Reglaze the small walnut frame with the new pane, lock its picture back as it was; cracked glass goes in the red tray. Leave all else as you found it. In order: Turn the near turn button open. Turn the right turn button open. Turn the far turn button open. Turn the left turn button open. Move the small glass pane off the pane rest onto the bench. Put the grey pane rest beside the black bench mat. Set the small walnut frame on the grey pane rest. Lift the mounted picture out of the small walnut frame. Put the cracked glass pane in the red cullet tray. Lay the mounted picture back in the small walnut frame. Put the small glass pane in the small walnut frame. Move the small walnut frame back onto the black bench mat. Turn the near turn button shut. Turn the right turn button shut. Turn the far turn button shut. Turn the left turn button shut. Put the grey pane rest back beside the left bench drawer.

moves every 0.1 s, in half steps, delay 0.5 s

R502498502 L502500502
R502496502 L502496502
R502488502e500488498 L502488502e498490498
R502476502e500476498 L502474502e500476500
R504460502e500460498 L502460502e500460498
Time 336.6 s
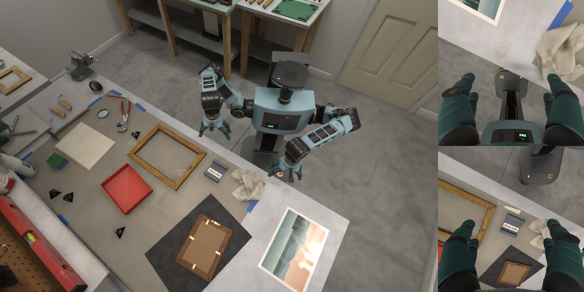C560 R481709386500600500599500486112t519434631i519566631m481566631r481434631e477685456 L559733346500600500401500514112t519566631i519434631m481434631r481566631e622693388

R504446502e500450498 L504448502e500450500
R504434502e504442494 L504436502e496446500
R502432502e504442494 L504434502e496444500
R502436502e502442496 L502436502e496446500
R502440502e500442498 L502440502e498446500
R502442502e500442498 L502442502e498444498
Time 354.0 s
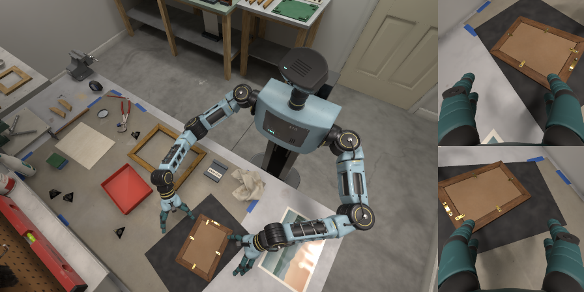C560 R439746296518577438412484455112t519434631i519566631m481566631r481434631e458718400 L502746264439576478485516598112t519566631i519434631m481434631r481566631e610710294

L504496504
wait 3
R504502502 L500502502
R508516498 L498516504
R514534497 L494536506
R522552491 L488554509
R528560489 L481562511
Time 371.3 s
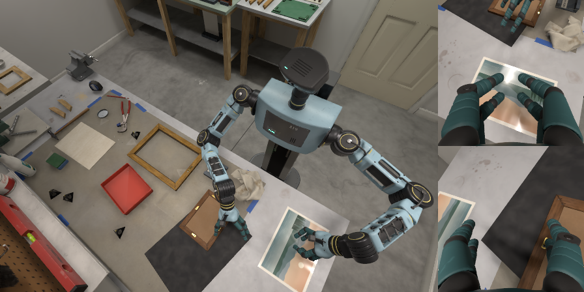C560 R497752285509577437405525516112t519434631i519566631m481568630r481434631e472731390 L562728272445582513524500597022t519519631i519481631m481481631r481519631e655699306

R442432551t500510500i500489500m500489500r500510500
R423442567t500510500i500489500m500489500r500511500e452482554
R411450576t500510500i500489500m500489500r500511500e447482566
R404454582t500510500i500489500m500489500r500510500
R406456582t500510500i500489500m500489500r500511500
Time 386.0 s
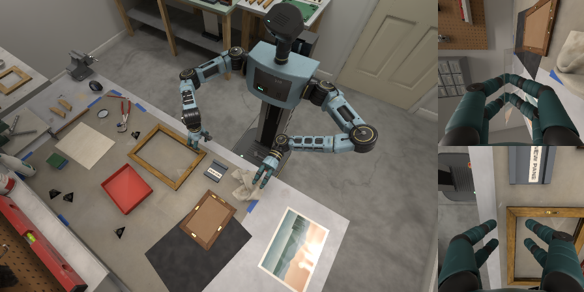C560 R463738387500600501444501417045t519470631i519531631m481531631r481470631e451700459 L530729329444519419510598516000t519504627i519493630m481492630r481503628e631690364

R535508480
R518504491
hold
hold
hold
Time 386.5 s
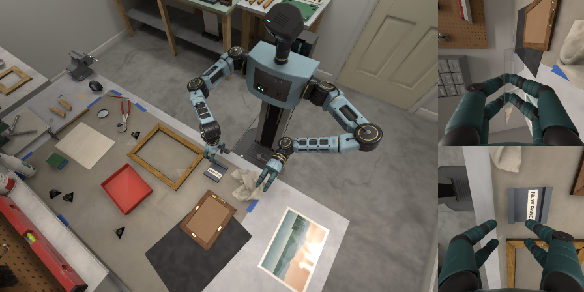C560 R482743374500600501443501418045t519470631i519531631m481531631r481470631e462701445 L531729328444519420510598516000t519504627i519493630m481492630r481503628e633690365

hold
Li500541463m500540464
hold
R496498506 L496496506
hold
Lt500483491r500472481
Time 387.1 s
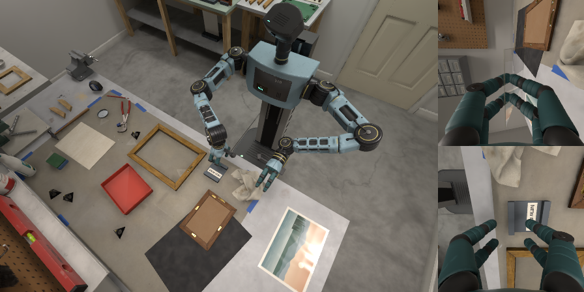C560 R485743371500600500443500417045t519470631i519531631m481531631r481470631e464702444 L531729328444519420510598516000t519504628i519493630m481492630r481503628e633690364

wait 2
R500512504
R500528504
R500554504500498500500 Li500541462m500540463
R502572502e502528504
R500576502e502528504
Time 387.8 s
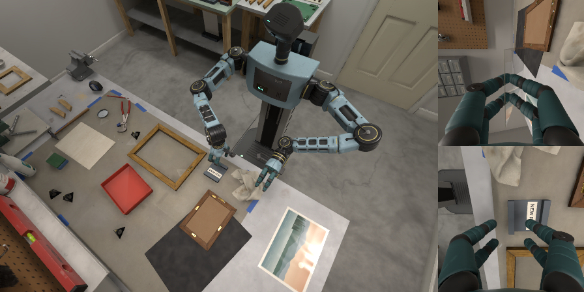C560 R485743372500600500443500418045t519470631i519531631m481531631r481470631e463702444 L531729328444519420510598516000t519504628i519493630m481492630r481503628e632690364

R500570504
R500550504
R500534504 Lm500540462r500472482
hold
hold
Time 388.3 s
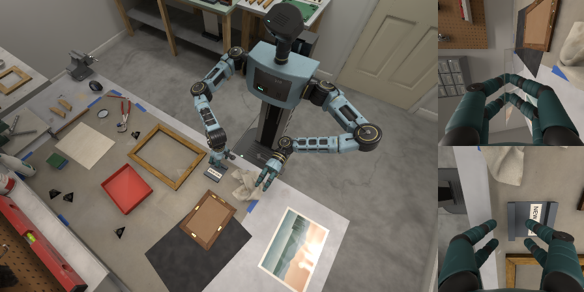C560 R485754372500600501444500417045t519470631i519531631m481531631r481470631e464706445 L531729328444519420510598516000t519504628i519493630m481492630r481503628e632690364

hold
hold
Rt500512500i500488500m500488500r500511500 Lt500484492i500541461
hold
Rt500512500i500488500m500487500r500512500
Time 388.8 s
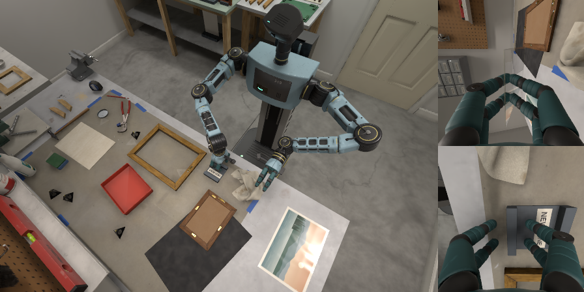C560 R485761372500600500444500417045t519470631i519531631m481531631r481470631e464709446 L531729328444519420510598516000t519504628i519493630m481493630r481504628e632690364

Rt500510500i500488500m500488500r500511500
Rt500504499i500494499m500493498r500506499
Rt500513495i500481492m500480491r500519492 Li500541460m500541461r500473483
Rt500522488i500468481m500468480r500531482
Rt500526485i500463474m500463474r500537475
R500496502i500463473m500463473r500536474
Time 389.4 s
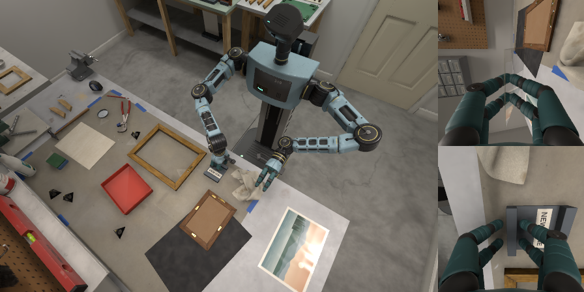C560 R485761372500600500444500417019t519483631i519518631m481518631r481481631e464709446 L531729328444519420510598516000t519504628i519493630m481493630r481504628e632690364

R500492502t500525485
R500480502
R500464504r500536475
R500444506
R496428508
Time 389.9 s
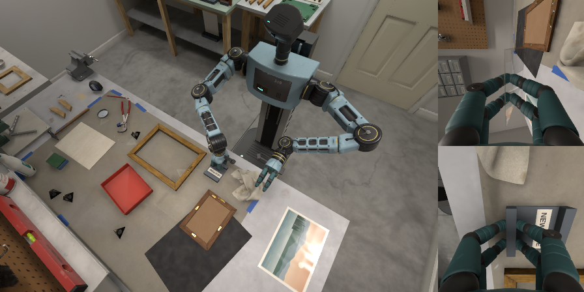C560 R485761372500600500444500417009t519488629i519513630m481513630r481487630e464709446 L531729328444519420510598516000t519504628i519493630m481493630r481504628e632690364

R485426521
R464434540
R441448565 L494498508
R422460585e435488577 L481496517498500500500t500485493i500541459m500541460e474492489
R412468598500502500500 L461496532e449488482
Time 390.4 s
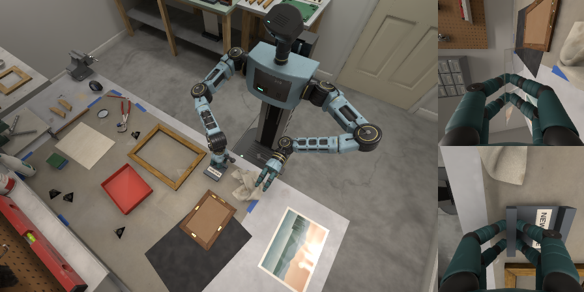C560 R485755372500600500444500417009t519488629i519513630m481513630r481488629e463706445 L531729328444519420510598516000t519504628i519493630m481493630r481504628e632690364

R405472604 L436494549496500502500e417488474
R403474606 L417494562e393494473
R405474604 L407492570e377500479
R416478592 L415494566e384502487
R435482573 L434494555498500500500r500473484
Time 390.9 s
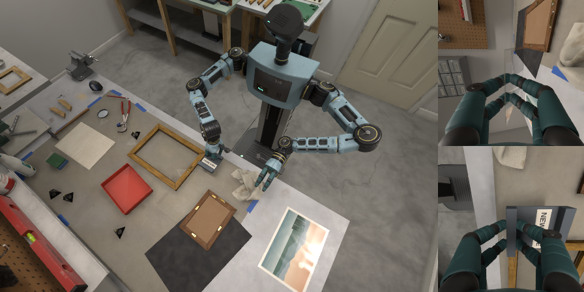C560 R475744382500600499444499417009t519488629i519513630m481513630r481488629e453703457 L529729329444519420510598516000t519504628i519493630m481493630r481504628e629689363

R458488550 L458496536
R479494531 L477498521
R491496516
L498498504
hold
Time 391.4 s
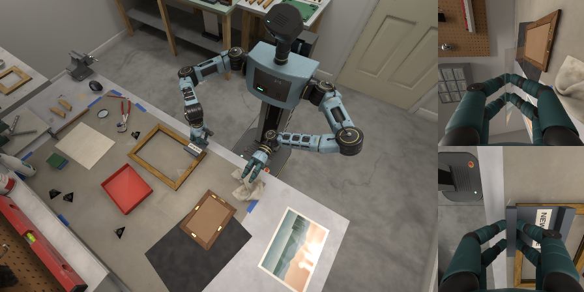C560 R457739401500600499443499418009t519488629i519513630m481513630r481488629e443701476 L513728340444517419510598514000t519504628i519493630m481493630r481504628e608689359

hold
hold
L502498502
Lt500485493i500541458m500540459
R504498500
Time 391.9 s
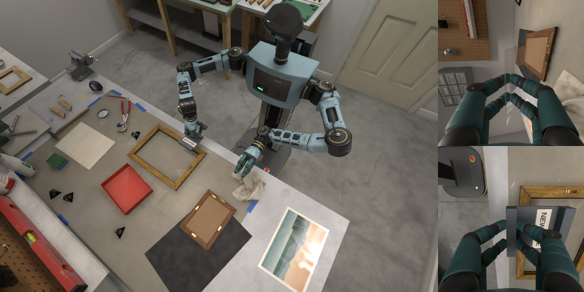C560 R453738406500600500444500417009t519488629i519513630m481513630r481488629e442701480 L509727344444517419510599514000t519504628i519493630m481493630r481504629e604689359

Rt500524486i500462472 L504498500
R504498500
hold
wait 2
B498502500
B493509500
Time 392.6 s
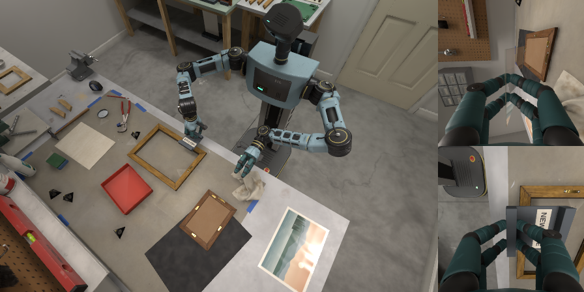C560 R453738406500600500443500418009t519488629i519513630m481513630r481488629e443701479 L509727344444517419510599514000t519504629i519493630m481493630r481504629e604689359

B486519500
B479529499
B472537499
B467544500
L504498502i500541457m500541458r500474484 B463550500
B461553499
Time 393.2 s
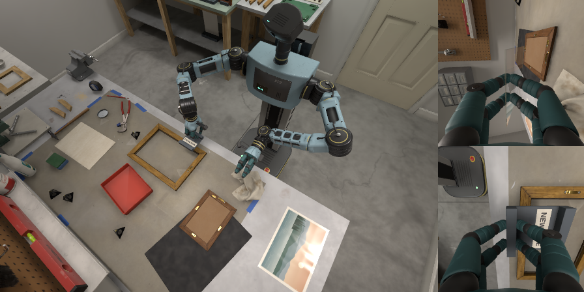C560 R455738406501600500443500418009t519488629i519513630m481513630r481488629e447701480 L511728344444517419510598514000t519505629i519494630m481493630r481504629e609689359

B460554499
B461552499
B463549499
B467544500
B472537500
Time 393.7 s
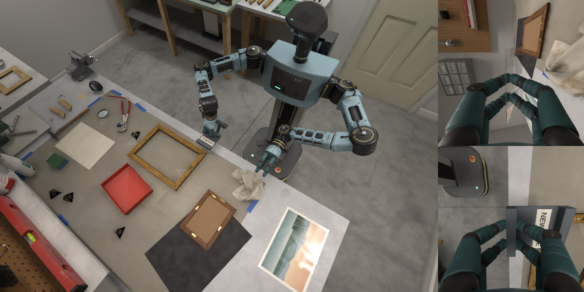C560 R483738407500600500443500418009t519488629i519513630m481513630r481488629e476701481 L539727345444517419510599514000t519505629i519494630m481493630r481504629e638689360

B478529500
B485520499
hold
hold
hold
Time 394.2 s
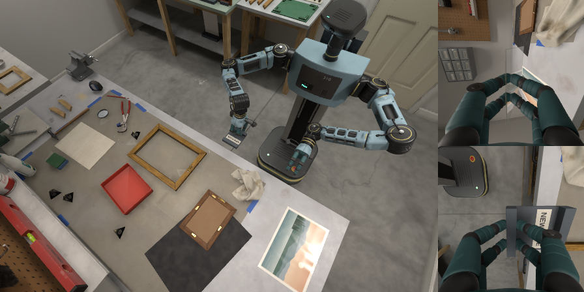C560 R515737408500600500443500418009t519488629i519513630m481513630r481488629e507701482 L571727346443517419510599514000t519505629i519494630m481493630r481504629e668689361

hold
hold
hold
Li500541456m500541457r500474485
hold
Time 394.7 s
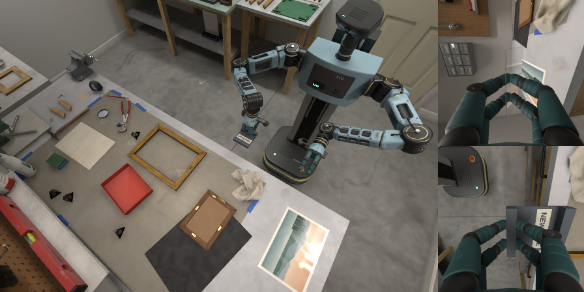C560 R523738408500600500443500418009t519488629i519513630m481513630r481488629e513701482 L579728346443517419510599514000t519505629i519494630m481493630r481504629e674689361

hold
hold
hold
hold
hold
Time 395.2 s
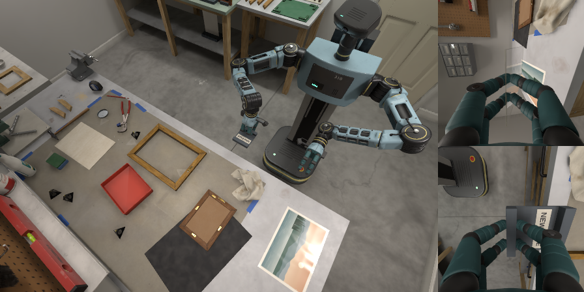C560 R523737409500600500443500418009t519488629i519513630m481513630r481488629e513701482 L579727346443517419510599514000t519505629i519494630m481493630r481504629e674689361

hold
Rt500523487
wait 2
L498508502
L490524504
L476552505
Re500500500 L464578506e442544505
L464588506e436550509
